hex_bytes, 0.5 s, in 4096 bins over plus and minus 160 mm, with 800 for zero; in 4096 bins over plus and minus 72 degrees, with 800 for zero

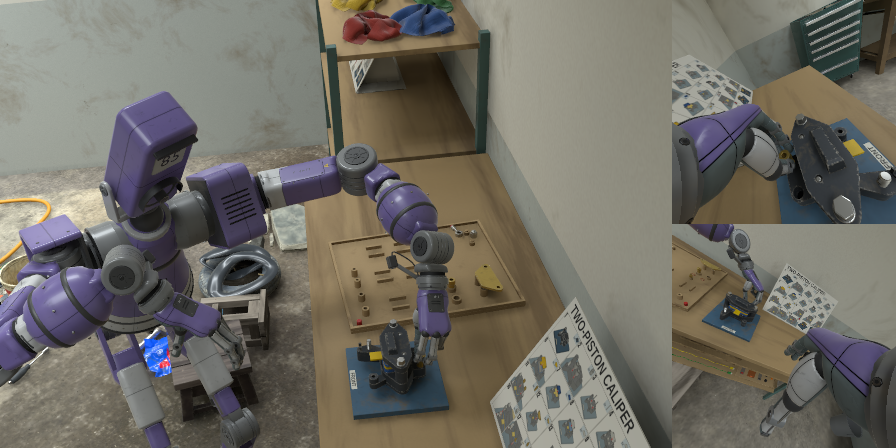R -298 925 1004, 1 100 0, 99 -1 -14, 96, tips 15 -12 123, 21 106 124, 4 106 125, -13 107 122. L 92 1105 1159, -20 98 -8, -15 5 99, 10, tips 16 -33 124, 24 -57 125, 5 -60 125, -10 -43 56. Base. Camera 2014, -4 55 83, 100 7 0

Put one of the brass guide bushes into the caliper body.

8008008008008008000008008008008008008008008008008008008007F98058448017F4800FFF800800800800800800800800800800800800800800800
